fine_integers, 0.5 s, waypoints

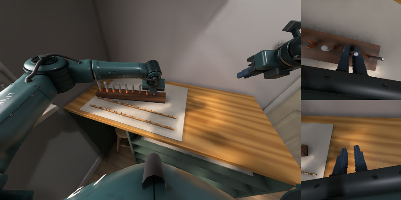R 472 -349 233, 65 0 -76, 0 -100 0, 15. L 578 -8 59, 47 -6 -88, -10 -100 1, 9. Base. Head 1 42. Camera 112 2 418, 74 2 -67, 3 -100 0
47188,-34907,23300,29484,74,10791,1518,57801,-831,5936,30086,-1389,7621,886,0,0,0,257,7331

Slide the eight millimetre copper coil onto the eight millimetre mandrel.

47268,-34936,23233,29495,73,10768,1518,57808,-831,5641,30114,-1396,7526,2185,7,16,-1,267,7332
